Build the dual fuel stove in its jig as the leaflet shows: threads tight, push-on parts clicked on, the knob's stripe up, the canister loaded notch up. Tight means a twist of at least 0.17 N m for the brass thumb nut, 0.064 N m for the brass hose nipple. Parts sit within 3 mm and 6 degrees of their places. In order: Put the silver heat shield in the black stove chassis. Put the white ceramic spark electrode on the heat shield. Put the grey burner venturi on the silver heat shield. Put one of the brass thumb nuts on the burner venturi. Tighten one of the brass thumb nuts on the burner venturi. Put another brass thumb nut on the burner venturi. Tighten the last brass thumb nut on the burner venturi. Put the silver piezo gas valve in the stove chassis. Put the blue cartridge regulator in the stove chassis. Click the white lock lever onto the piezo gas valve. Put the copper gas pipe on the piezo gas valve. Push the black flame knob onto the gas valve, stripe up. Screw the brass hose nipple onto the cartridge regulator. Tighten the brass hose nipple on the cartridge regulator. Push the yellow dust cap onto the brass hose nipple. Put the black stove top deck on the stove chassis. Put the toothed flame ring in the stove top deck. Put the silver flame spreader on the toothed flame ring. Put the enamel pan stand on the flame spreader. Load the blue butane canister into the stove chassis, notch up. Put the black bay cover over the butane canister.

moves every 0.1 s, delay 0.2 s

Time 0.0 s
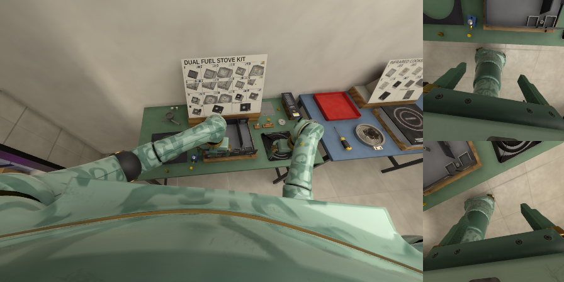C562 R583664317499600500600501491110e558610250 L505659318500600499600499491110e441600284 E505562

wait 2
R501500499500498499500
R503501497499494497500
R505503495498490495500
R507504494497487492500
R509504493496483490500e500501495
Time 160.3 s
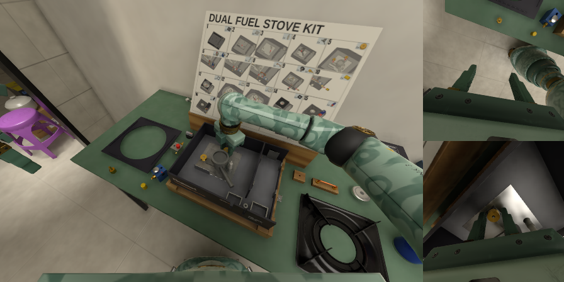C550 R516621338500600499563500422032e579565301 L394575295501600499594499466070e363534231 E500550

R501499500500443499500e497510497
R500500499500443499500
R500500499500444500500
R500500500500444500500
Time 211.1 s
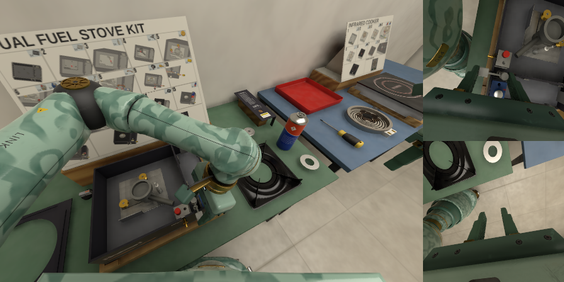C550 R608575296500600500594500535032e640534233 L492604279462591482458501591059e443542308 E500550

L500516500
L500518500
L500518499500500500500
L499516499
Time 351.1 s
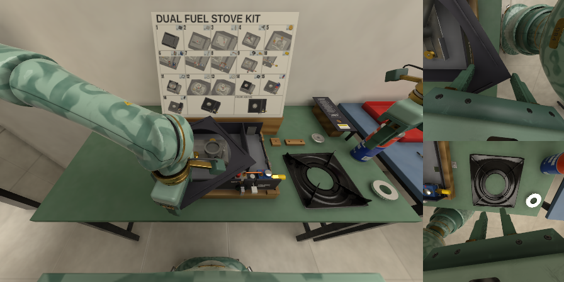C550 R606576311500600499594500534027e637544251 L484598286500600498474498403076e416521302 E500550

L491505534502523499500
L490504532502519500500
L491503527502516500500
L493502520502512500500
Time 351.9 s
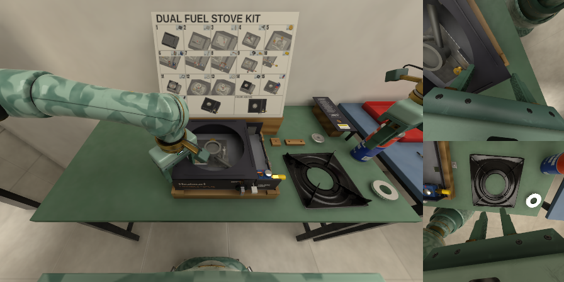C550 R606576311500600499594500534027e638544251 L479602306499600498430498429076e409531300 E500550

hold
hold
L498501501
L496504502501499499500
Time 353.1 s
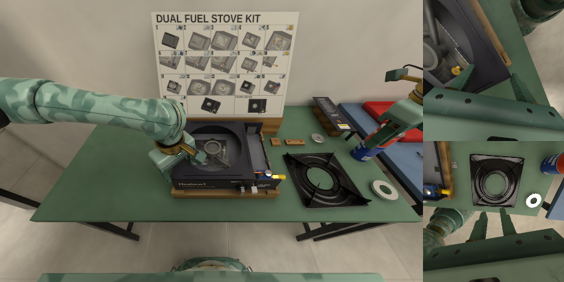C550 R606576311500600499594500534027e637544251 L478606307500600499430500429076e407535300 E500550

hold
hold
L500501499500500500511
L500500499
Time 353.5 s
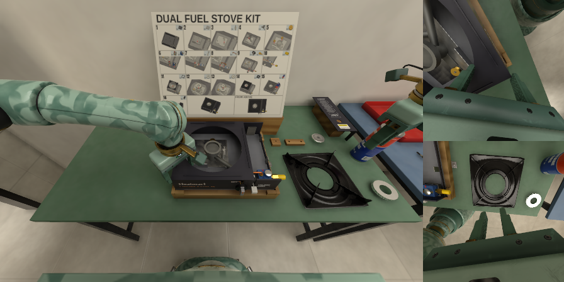C550 R606576311500600499594500534027e637544251 L478607307500600499430500429076e407535300 E500550

hold
hold
L500497500
L500492500
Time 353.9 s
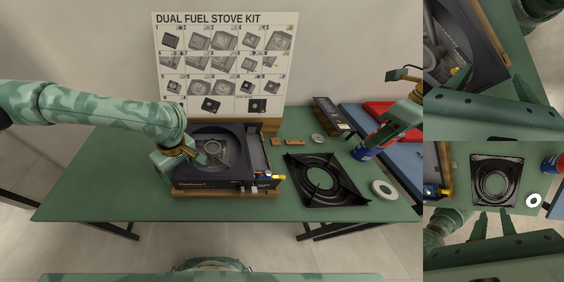C550 R606576311500600499594500534027e638544251 L478607307500600499430500429087e407535300 E500550

L500484500
L500477499
L500476499
L500481500
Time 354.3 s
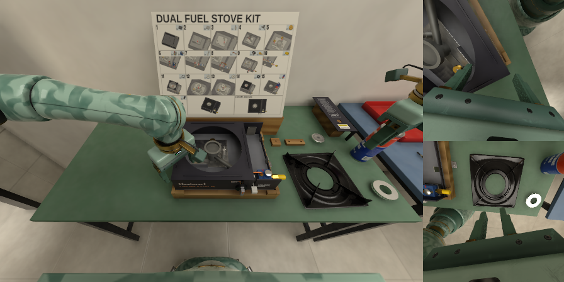C550 R606576311500600499594500534027e638544251 L478602307500600499430500429087e407533300 E500550

L499489500
L500495500
hold
hold
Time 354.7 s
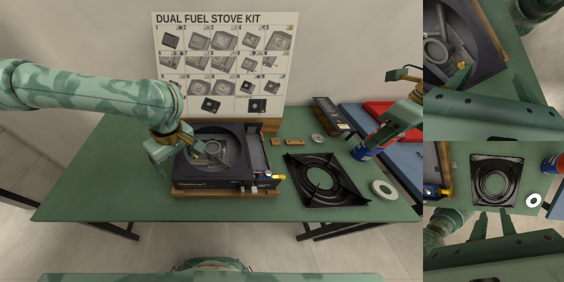C550 R606576311500600499594500533027e637544251 L477596307500600499430500429087e406528299 E500550

hold
R507505499501503500540 L493498498500496500500
R515513497501507500540 L485496497500490500500
R526523494500512500540 L474493496500482500500
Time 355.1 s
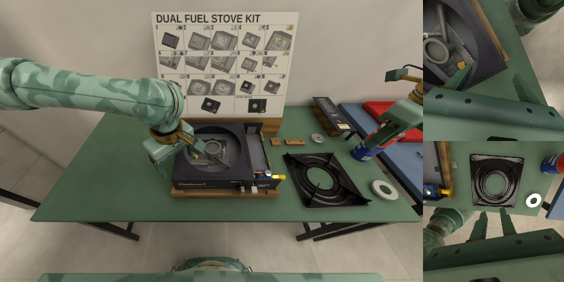C550 R606576311500600499594500533027e637544251 L477596307500600499430500429087e407527299 E500550

R535531493500516500532 L465491494500476500500
R543537492500520500500 L457489493500471500500
R546539492500521499500 L453489492499468500500
R548540492501522499500 L452488492499467500500
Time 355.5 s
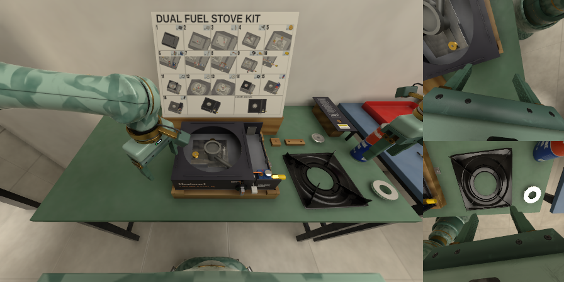C550 R618587309500600499599500514067e640541242 L466593305501600500453500412087e397525293 E500550

R547540492501522500500 L452489493499467501500
R548541491501522500500 L452488493500467501500
R548541491501522500500 L452488492500467501500
R545539492501521499500 L452488492499467501500
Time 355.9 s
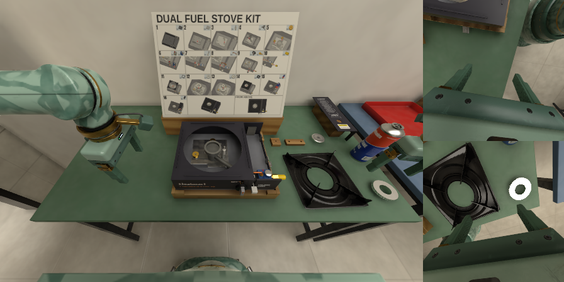C550 R638605306500600499598500482095e640535235 L446588303501600499499499400087e381522277 E500550

R540536493500519499500 L452489493499467501500
R531527494500515499500 L452489493499467501500
R520518496500510499500 L452489493499468501500
R510509498 L452488493499467501500
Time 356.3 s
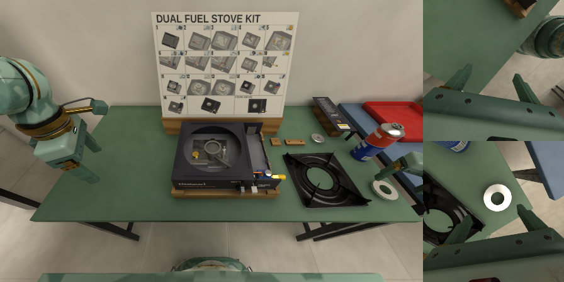C550 R656620303500600499589500455095e640539237 L426583300501600500545499411087e369525257 E500550

L452489493499468501500
R500500500501501500500 L454489493499469501500
L459490493500472501500
R500499500500500500500 L469492495500479501500
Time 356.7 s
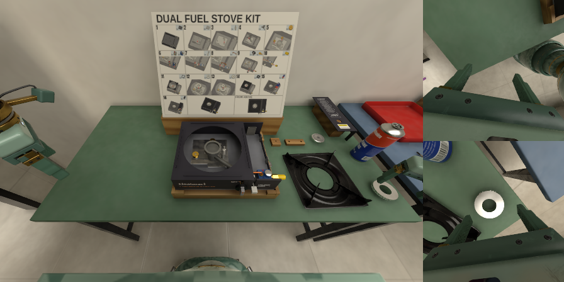C550 R660624302500600499587499450095e640542238 L406578297501600499580499441087e364533240 E500550

L479495497499486501500
R500500500 L489497499499493501500
hold
hold
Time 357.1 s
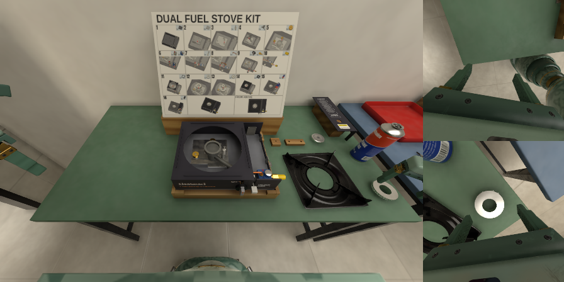C550 R660624302500600499586499450095e640542238 L395575295501600499594499465087e363538233 E500550

hold
R499503502 L500500500500500500500
R498506504
R497513505
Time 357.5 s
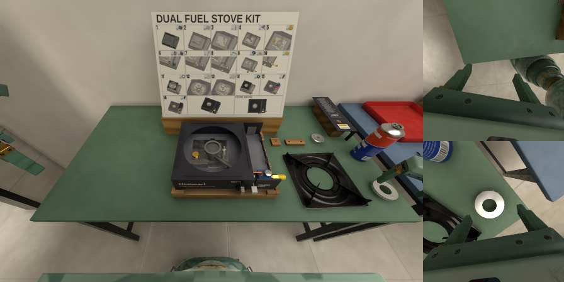C550 R660624302500600499586499450095e640542238 L394575295500600499594499465087e363538232 E500550

R498518505
R499520503
R499517502
R499512500
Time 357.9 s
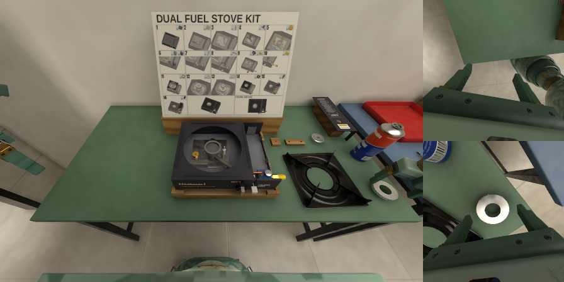C550 R659630304500600499586499450095e640546240 L394575295500600499594499466087e363538232 E500550

R500506500
R500503500
hold
hold
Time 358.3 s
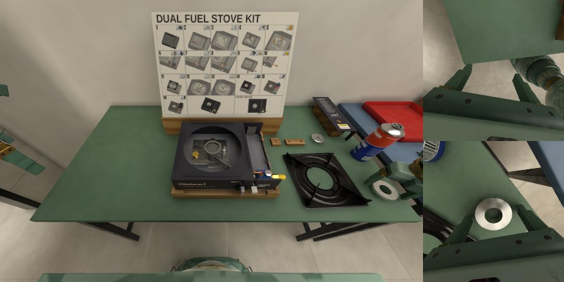C550 R659635304500600499586499450095e639550241 L394575295500600499594499466087e363538233 E500550

hold
R500499499500500500460
R500499499500500500460
R500500500500500500460
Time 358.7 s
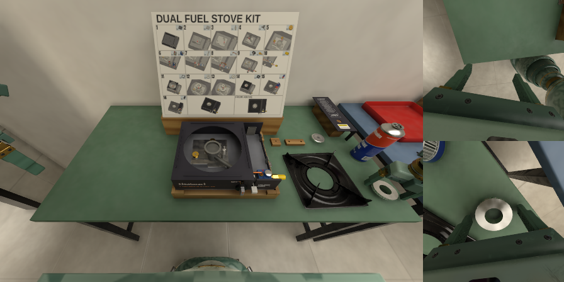C550 R659635304500600499586499450090e639550241 L394575295500600499594499466087e363538232 E500550

R500500500500500500490
R500500500500500501490
R500499500500500501490
R500497500
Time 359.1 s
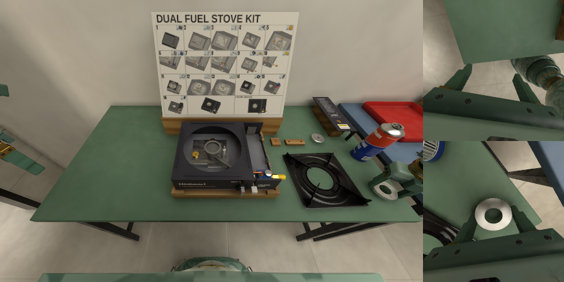C550 R659635304500600499586499450071e639550241 L394575295500600499594499466087e363538233 E500550

R500493500
R500487499
R500483499
R500482500
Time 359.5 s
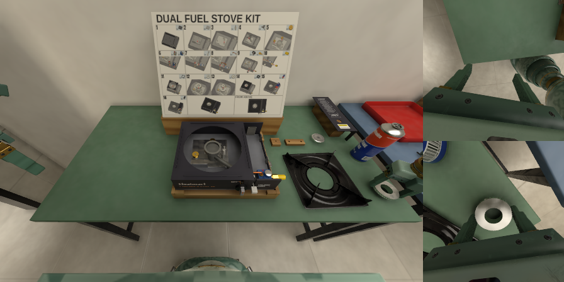C550 R659632304500600499586500449071e639548241 L394575295500600499594499466087e363538232 E500550

R500486500
R499491500
hold
hold
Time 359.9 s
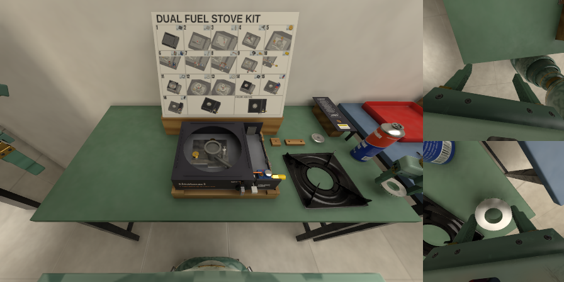C550 R659627304500600499586500450071e640546240 L394575295500600499594499466087e363538232 E500550

hold
R493494501500498500500
R483488503500496499500
R470480505500494499500
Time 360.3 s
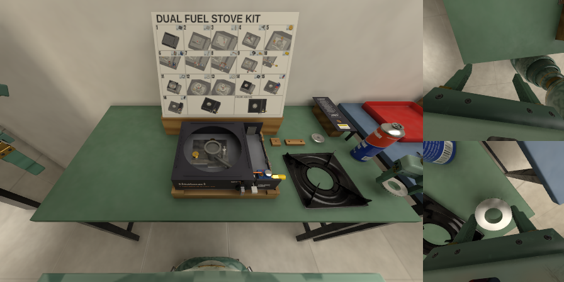C550 R658626304499600499586500450071e640545240 L394575295500600499594499466087e363538232 E500550

R459474507500492500500
R451468508500490501500
R447467509500489501500
R446466509499488501500
